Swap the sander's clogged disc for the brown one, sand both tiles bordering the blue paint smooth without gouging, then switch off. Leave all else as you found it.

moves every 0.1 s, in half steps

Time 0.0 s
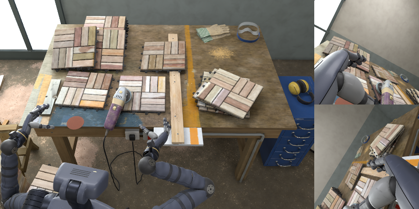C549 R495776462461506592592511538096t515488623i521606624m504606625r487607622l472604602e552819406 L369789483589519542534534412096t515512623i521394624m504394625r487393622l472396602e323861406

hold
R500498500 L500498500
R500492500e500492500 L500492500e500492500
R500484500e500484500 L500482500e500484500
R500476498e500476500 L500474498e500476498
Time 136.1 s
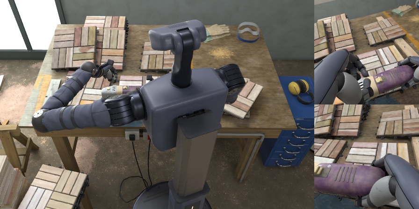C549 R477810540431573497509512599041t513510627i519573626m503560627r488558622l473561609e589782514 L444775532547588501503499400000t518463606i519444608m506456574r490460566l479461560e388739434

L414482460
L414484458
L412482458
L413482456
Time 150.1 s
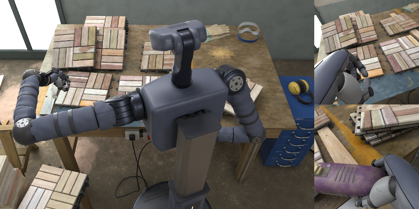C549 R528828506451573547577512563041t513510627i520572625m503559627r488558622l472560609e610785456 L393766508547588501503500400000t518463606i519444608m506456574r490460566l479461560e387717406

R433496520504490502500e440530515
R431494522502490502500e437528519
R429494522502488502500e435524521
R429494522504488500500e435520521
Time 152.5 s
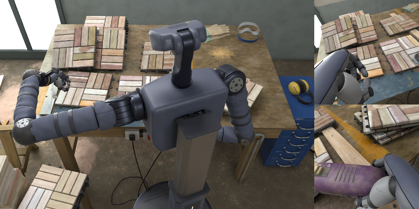C549 R523828513454574549581512558041t513510627i520572625m503559627r488558622l472560609e602789457 L393766508547588501503500400000t518463606i519444608m506456574r490460566l479461560e387717406

R570494488504514502500e538476484
R570496488504516502500e536474486
R559494491504514500500e527478489
R508494501504504500500e492500499
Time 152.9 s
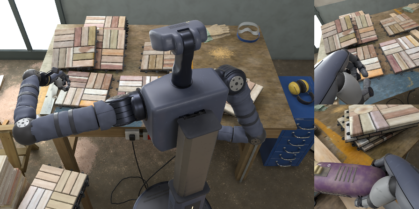C549 R537828511459574554586512549041t513510627i520572625m503559627r488558622l472560609e612784455 L393765508547588501503500400000t518463606i519444608m506456574r490460566l479461560e387717406

R456494513504494502500e457522509
R429494522504490502500e438530517
R427494522504490500500e435528519
R429494520504490502500e437524521
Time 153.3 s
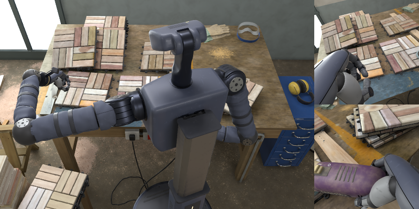C549 R525828515456574552583511554041t513511627i519573625m503559627r488558622l472560609e602790457 L393766508547588501503500400000t518463606i519444608m506456574r490460566l479461560e387717406

R431494520504488502500e439520521
R431494522504488502500e439518523
R429492522504488502500e437518525
R427492524504488502500e437516525
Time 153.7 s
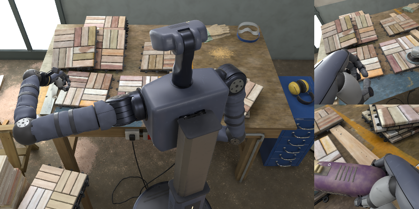C549 R509829519452574548579511561041t514511627i519573625m503560627r488558622l472560609e589794462 L394765508547588501503500400000t518463606i519444608m506456574r490460566l479461560e387717406

R425492523504488502500e436512527
R425494523502488502500e434508527
R427492524504488504500e436506527
R427492524504490504500e438504529
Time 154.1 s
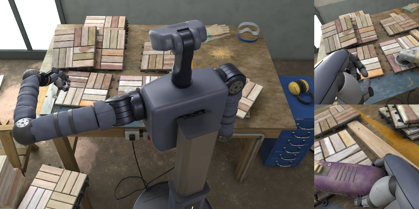C549 R493829524448574544573511567040t513511627i519573625m503559627r488558622l472560609e576796468 L393766508547588501503500400000t518463606i519444608m506456574r490460566l479461560e387717406

R427492524504490502500
R427492524504488504500
R437494521504490504500e447496540
R487494507504500504500e486496537
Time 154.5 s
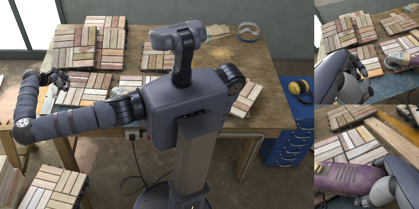C549 R477829529445574539567511573040t514511627i519573625m503559627r488558622l472560609e564796475 L393766508547588501503500400000t518463606i519444608m506456574r490460566l479461560e387717406

R543492491504510504500e527500507
R575494483504516504500e546504483
R579494481504516504500e547502477
R575494483504514504500
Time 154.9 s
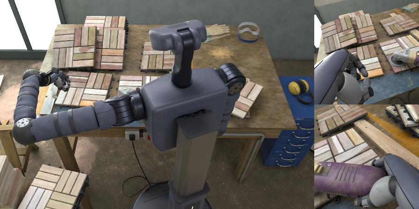C549 R489828527449574544574512567041t513511627i519573625m503559627r488558622l472560609e573796474 L393766508547588501503500400000t518463606i519444608m506456574r490460566l479461560e387717406

R572494484504516502500
R568496486504518502500
R570496486504518502500
R570494486504516504500
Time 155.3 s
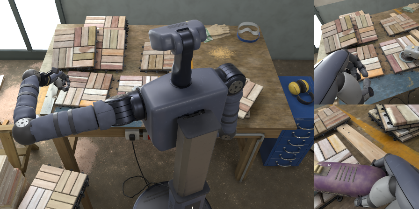C549 R504828524454574549580512559040t513511627i519573625m503559627r488558622l472560609e584795468 L393766508547588501503500400000t518463606i519444608m506456574r490460566l479461560e387717406

R570494486504516502500
R568494488506518503500
R566494490506518503500
R566494490504518502500e528486463
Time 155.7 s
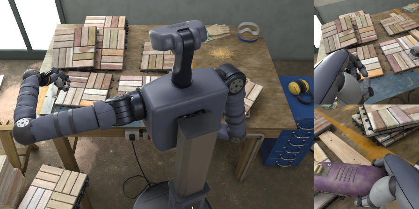C549 R519828522459574554586512549040t513511627i519573625m503559627r488558622l472560609e594793463 L393766508547588501503500400000t518463606i519444608m506456574r490460566l479461560e387717406

R564494487504516502500e522484448
R566494488504516502500e520480446
R562490489504516502500
R541474493509510505500
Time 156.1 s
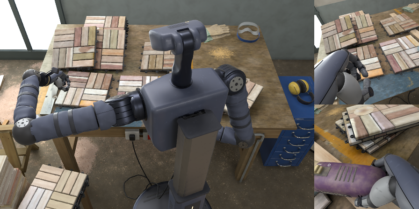C549 R533828520465574558591512539040t513511627i519573625m503559627r488558622l472560609e601789453 L393765508547588501503500400000t518463606i519444608m506456574r490460566l479461560e387717406

R515458496515504508500
R498464498515502508500
hold
R498490496
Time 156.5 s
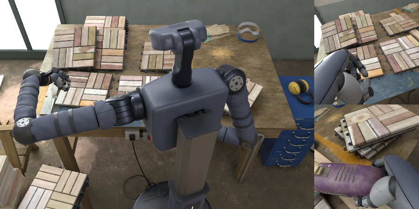C549 R535823520465571561592513538041t512511627i519573625m503560627r488558622l472560609e602788451 L393766509547588501503500400000t518463606i519444608m506456574r490460566l479461560e387717406

Rt508524499i501480495
hold
hold
hold
